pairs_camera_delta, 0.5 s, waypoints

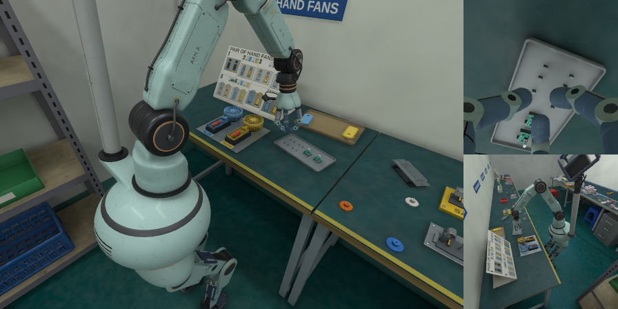R 218 -104 908, 12 83 54, 88 -34 33, 20, tips 0 -18 146, 16 9 147, -16 9 146. Base. Camera 572, 0 -78 -63

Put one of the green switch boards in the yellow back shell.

position x=+30 y=+18 z=-20 rotation rx=-2.2 ry=+39.9 rz=+29.6 thumb thumb_x=+0 thumb_y=+0 thumb_z=+0 index index_x=+0 index_y=+0 index_z=+0 middle middle_x=+0 middle_y=+0 middle_z=+0 | base forward=+0 left=+0 turn_left=+0.0
